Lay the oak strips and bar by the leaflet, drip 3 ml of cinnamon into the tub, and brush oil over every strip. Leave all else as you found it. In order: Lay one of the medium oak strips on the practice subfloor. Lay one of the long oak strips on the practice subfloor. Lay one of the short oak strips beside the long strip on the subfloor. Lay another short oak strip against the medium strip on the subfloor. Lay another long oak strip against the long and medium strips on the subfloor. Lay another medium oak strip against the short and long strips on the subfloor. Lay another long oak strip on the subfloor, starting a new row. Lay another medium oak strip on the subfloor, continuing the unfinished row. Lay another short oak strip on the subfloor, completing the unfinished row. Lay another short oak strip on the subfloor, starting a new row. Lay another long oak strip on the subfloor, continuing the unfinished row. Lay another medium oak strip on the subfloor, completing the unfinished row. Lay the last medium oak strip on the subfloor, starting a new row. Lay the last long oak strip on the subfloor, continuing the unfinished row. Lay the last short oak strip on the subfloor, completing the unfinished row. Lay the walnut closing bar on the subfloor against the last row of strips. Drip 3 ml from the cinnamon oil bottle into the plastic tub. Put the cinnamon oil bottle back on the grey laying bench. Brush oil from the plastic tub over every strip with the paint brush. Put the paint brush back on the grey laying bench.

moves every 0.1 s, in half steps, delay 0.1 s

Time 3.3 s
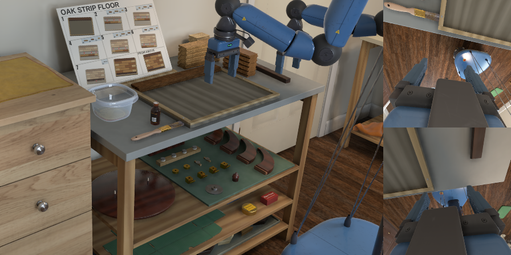C527 R602687744500600500572500569094e678628721 L532664650500600500572500569094e607631640

hold
B501500503
B503501512
R500500500 L500500500 B506502523
B509504534
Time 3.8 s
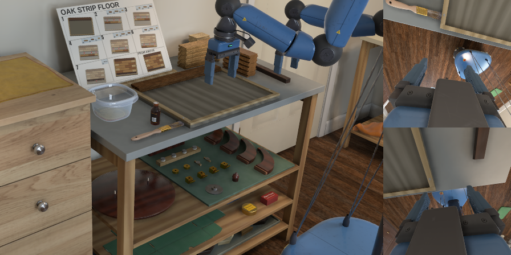C527 R599687743500600500571500571094e677628721 L532664647500600500571500571094e607631640

B512505545
B514506554
B516507562
B518508568
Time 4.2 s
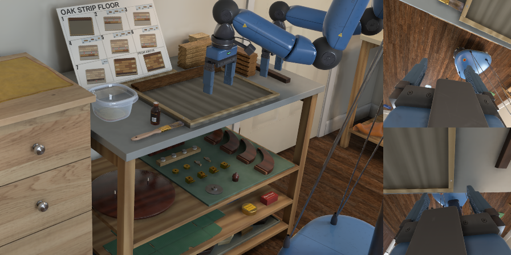C527 R582687732500600500559500580094e664628722 L530664628500600500559500580094e606631632

B519508572
B519508575
B519508577
B519508576
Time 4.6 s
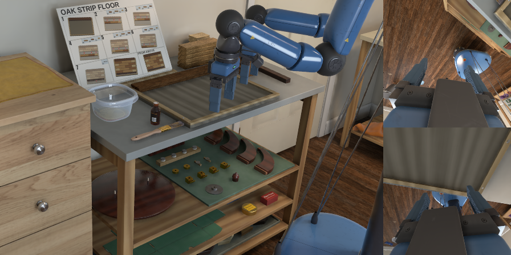C527 R560687711500600500540500592094e642628720 L532664598500600500540500592094e605631619

B518508572
B517508568
B516507562
B514506554
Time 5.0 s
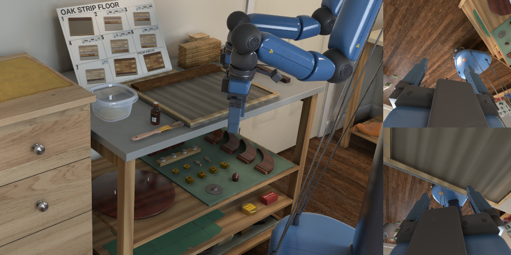C527 R543687687500600500519500598094e622628713 L541664570500600500519500598094e608631607

B512504545
B509503535
B506502523
B503501511
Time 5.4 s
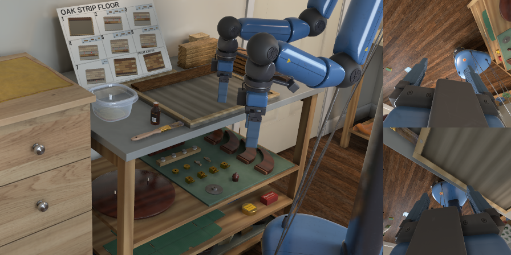C527 R536688671500600500506500600094e609628706 L549664555500600500506500600094e611631599

hold
hold
hold
hold
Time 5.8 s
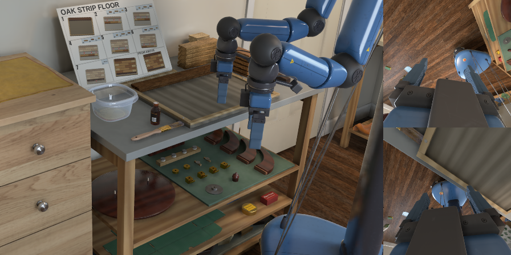C527 R536687670500600500505500600094e608628705 L550664554500600500505500600094e612631598

hold
R505488521500504500480
R509476546498508500500
R515480571498512502500
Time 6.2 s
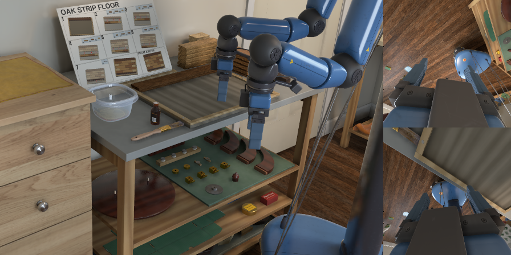C527 R537686673500600500507500600093e609629706 L550664554500600500505500600094e612631598

R522490594498516502500
R523496603498518502500
R523496603498518502500
R523496603498518502500
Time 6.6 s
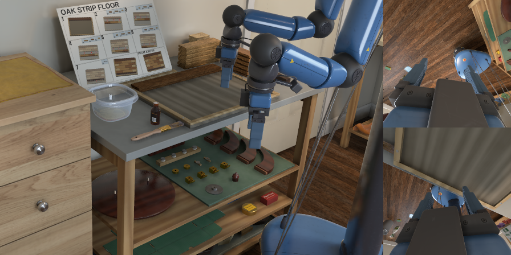C527 R541683694499600497519503598074e618632713 L550664554500600500505500600094e612631598

R521496602498518502500
R521496602498516500500
R521496602500516500500
R521496602500518502500
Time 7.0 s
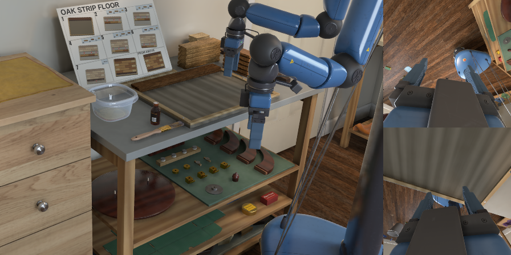C527 R546682716497600495532506595074e626633718 L550664554500600500505500600094e612631598

R522496605498518502500
R522498605498518500500
R521498602500518500500
R519496602500518502500
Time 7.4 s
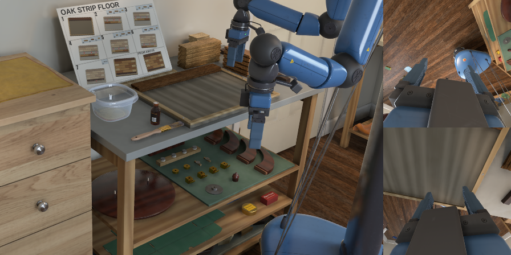C527 R551682739496600493545508589074e629633719 L550664554500600500505500600094e612631598

R520496604498518502500
R520498604498518502500
R520498604500518500500
R520498606500518500500
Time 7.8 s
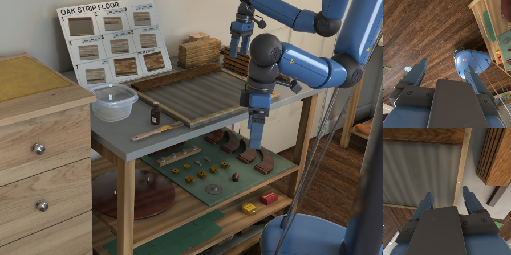C527 R555681762493599491556511582074e626633723 L550664554500600500505500600094e612631598

R520498606498518502500
R520498604498518502500
R519498600498516500500
R516502579500514500500
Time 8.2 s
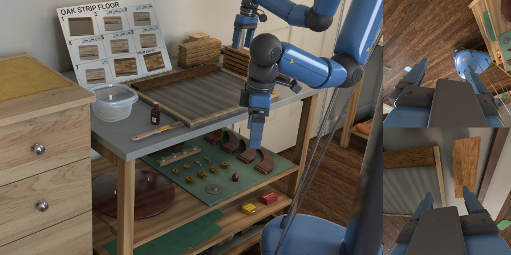C527 R560681785491599490567514573074e621631731 L550664554500600500505500600094e612631598

R512504554500510500500
R506504529
R500500512502502500500
hold
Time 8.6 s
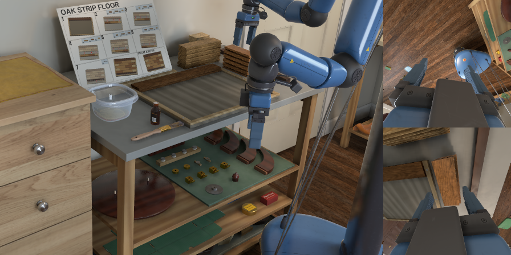C527 R562682795490599490571514569074e617629739 L550664554500600500505500600094e612631598

R502500500
hold
R500500502
hold
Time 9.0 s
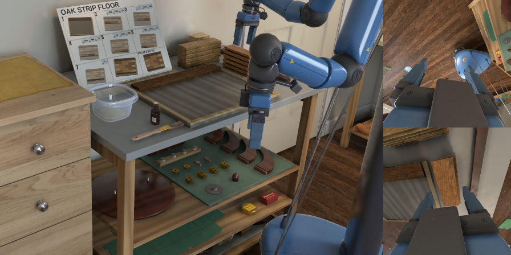C527 R562682795490599490571514569074e617629739 L550664554500600500505500600094e612631598

hold
R496522501
R493542505500498500491
R495544505
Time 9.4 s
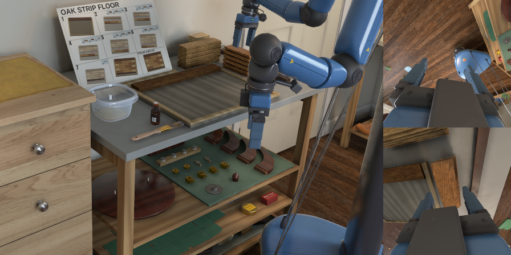C527 R561685796490599490571514569074e617629739 L550664554500600500505500600094e612631598

R497536504
R500520500
hold
hold
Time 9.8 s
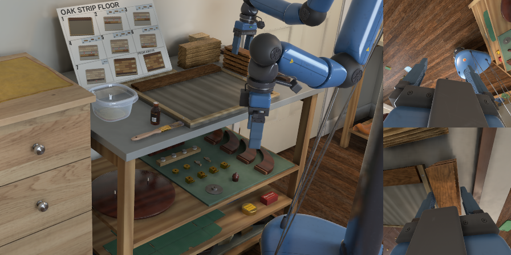C527 R561691796490599490571514569065e616629740 L550664554500600500505500600094e612631598

R500498500500500500460
R500500500500500500460
R500500500500500500490
R500500500500500500490
R500500500500500500490
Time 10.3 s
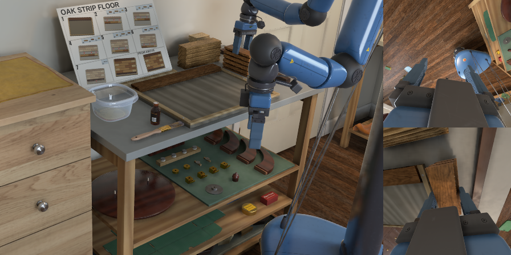C527 R561691796490599490571514569056e616629740 L550664554500600500505500600094e612631598

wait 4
R493480491500506500500
R481462479500512500500
R458468457500524500500
R439484436500536500500
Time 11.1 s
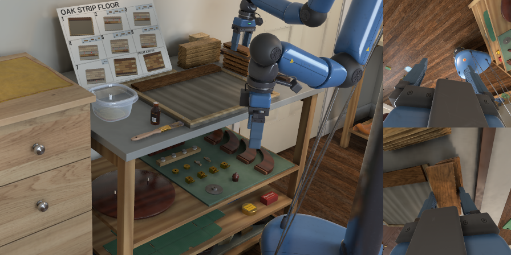C527 R557686793489599491575514564056e617629738 L550664554500600500505500600094e612631598

R432490427500542500500
R431490425498544502500
R429490424498542502500
R429492424500542500500
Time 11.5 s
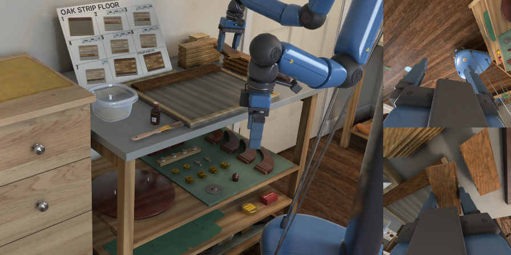C527 R542684777487599495592514537056e615630733 L550664554500600500505500600094e612631598

R429492424500544500500
R431492425500544502500
R431492425500544502500
R431492425498544502500
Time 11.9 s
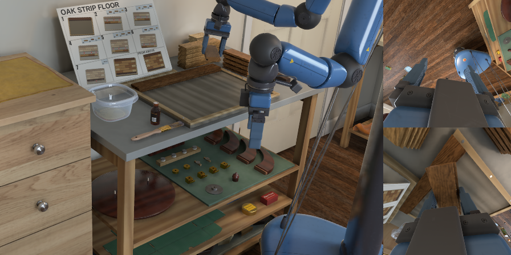C527 R527683760487599500599513505056e609629729 L550664554500600500505500600094e612631598

R430494427498542502500
R430494427500542502500
R431494425500544500500
R431494425500544500500
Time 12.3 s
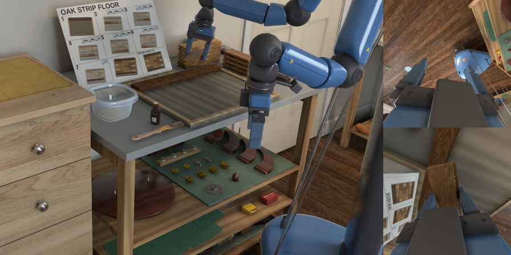C527 R511682743487599504595514472056e599626726 L550664554500600500505500600094e612631598

R431494425500544500500
R433496425500544502500
R434496427500542502500
R440494432500538502500
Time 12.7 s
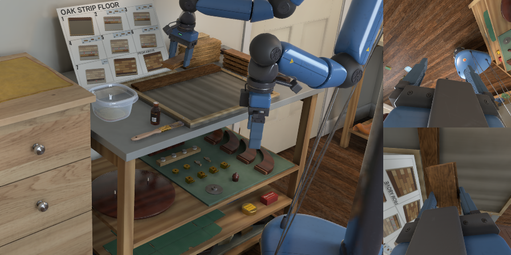C527 R496681726489599509580514442056e584618720 L550664554500600500505500600094e612631598

R452494446500530502500
R467496463498520500500
R485496481498510500500
R496496497500504502500
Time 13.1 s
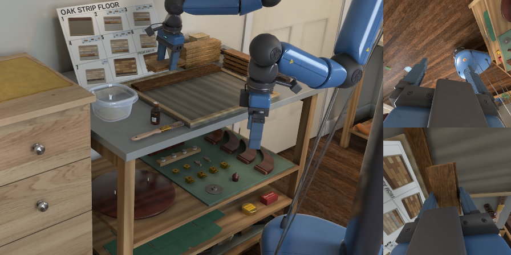C527 R486680715491599510567513427056e571608714 L550664554500600500505500600094e612631598

hold
hold
R500500500
R500510500e498508500 L500510500e500510500
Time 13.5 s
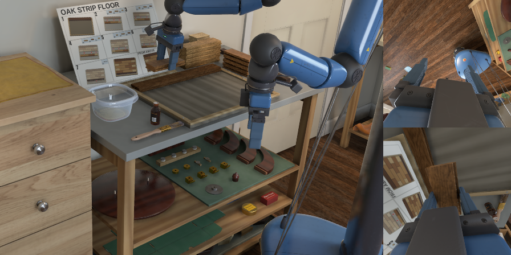C527 R486680715490599510566514427056e571607714 L550664554500600500505500600094e612631598

R500524500e498524500 L500524500e500524500
R500538500e498536500 L500538500e500536500
R500548500e496538499 L500548500e502542502
R500548500e496538499 L500550500e502542502
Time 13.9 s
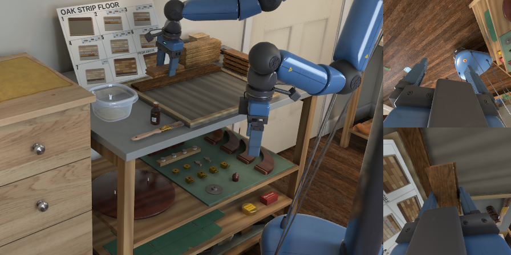C527 R486687715491599510566514427056e570612714 L550671554500600500505500600094e612636598

R500538500e500540500 L502542500e500540500
R500536500e500540500 L502536500e500540500
R502538500e500540500 L500536500e500540500
R502532500e500540500 L500534500e498540500
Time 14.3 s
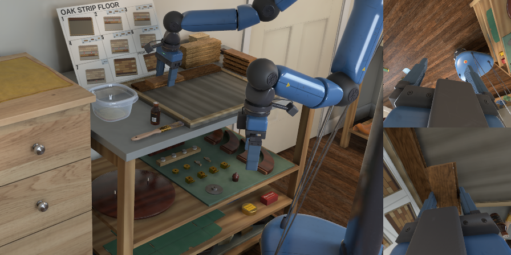C527 R486697715491599510566514427056e570620714 L550681554500600500505500600094e612645599

R500520500e502540500 L500522500e496536497
hold
hold
hold
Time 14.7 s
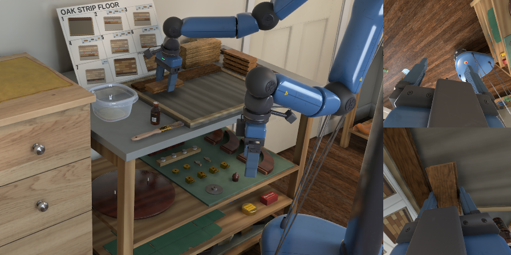C527 R486701715490599510566514427056e570628714 L550685554500600500505500600094e612652598

L502502500
hold
hold
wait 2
R502500500
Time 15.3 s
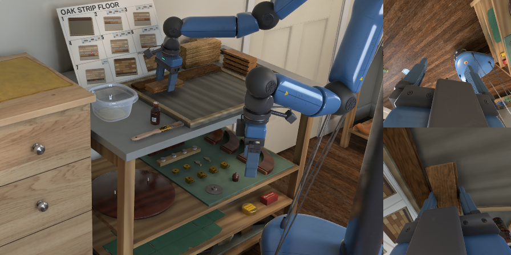C527 R486701715490599510566514427056e570628714 L550685554500600500505500600094e612651598

hold
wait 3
R498512502500500498500
R498522502
R496522501
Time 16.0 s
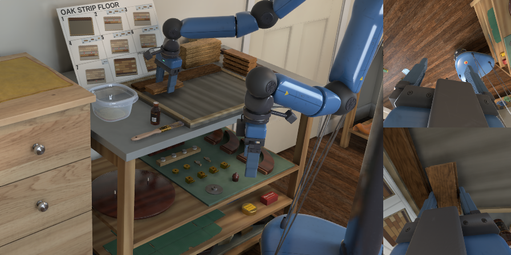C527 R486703716491599510567514427056e569627714 L550685554500600500505500600094e612651598

R496520499
R495512495
R497506493500500500510
R497502495500500500505
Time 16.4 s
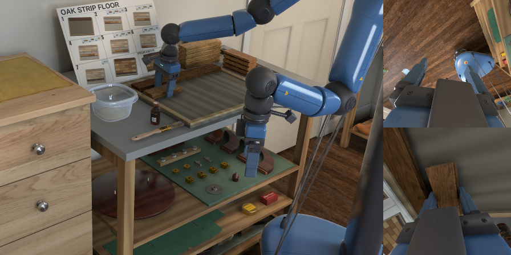C527 R485707715491599510567514427056e566623714 L550685554500600500505500600094e612651598

hold
hold
hold
hold
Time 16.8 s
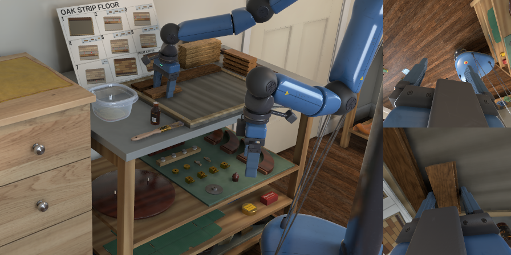C527 R485707715492599510567513427061e565622714 L550685554500600500505500600094e612651598

R500500500502500502500
R500494500512500512500
R499486504519500519500
R497488510514500514500
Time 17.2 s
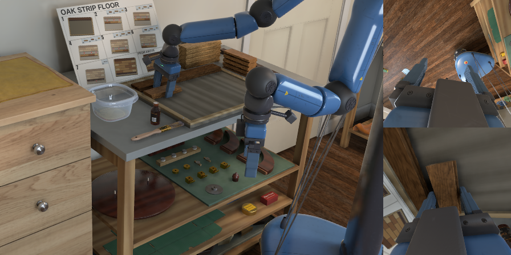C527 R485706715486598516566521428061e568625713 L550685554500600500505500600094e612651598

R490494513
R483500518
R481500519
R483500518
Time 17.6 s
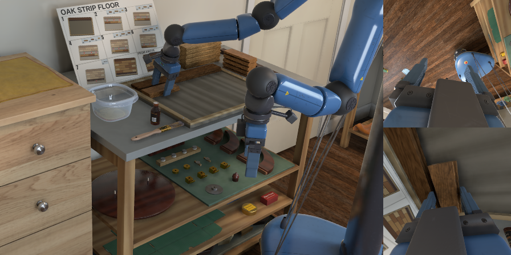C527 R482705718482596520565527429062e570627712 L550685554500600500505500600094e612651598

R490500515
R495498509
hold
hold
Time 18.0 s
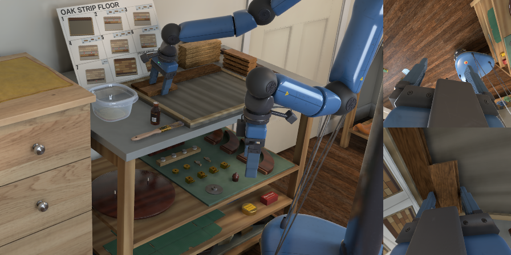C527 R480705720482596520565527429063e567624713 L550685554500600500505500600094e612651598

hold
R502498498
R507496493
R509490491
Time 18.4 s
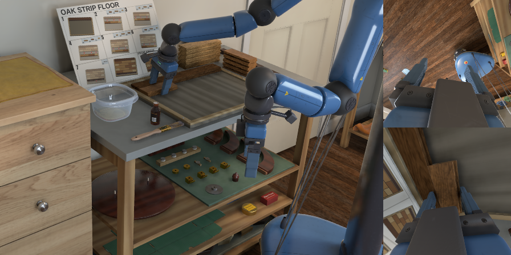C527 R480705720482596520565527429062e567624713 L550685554500600500505500600094e612651598

R509482493502500500512
R508462503500500500500
R509446520
R520450552497500495500
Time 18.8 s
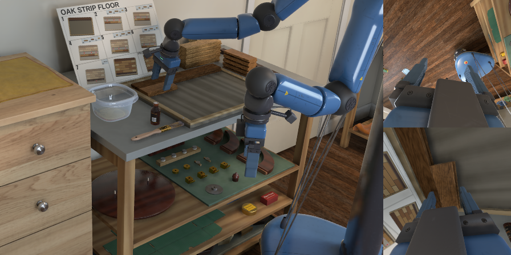C527 R482698720481596520565527429062e571629713 L550685554500600500505500600094e612651598

R534464580495500493500
R538470595495500495500
R538472595493500495500
R538472593493500493500
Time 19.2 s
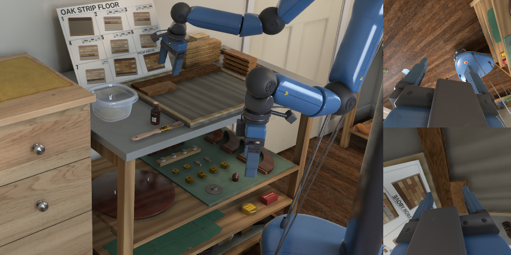C527 R489690737485597516566522428073e577634721 L550685554500600500505500600094e612651598

R538472593495500493500
R538474593495500493500
R540476595495500493500
R538478595495500493500
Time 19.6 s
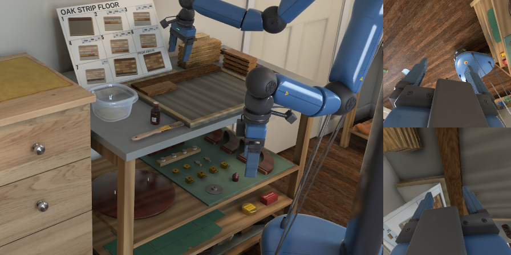C527 R498684758490599511567515427073e580635730 L550685554500600500505500600094e612651598

R538480595495502495500
R540484595493502495500
R540486597493500493500
R540486597495500493500
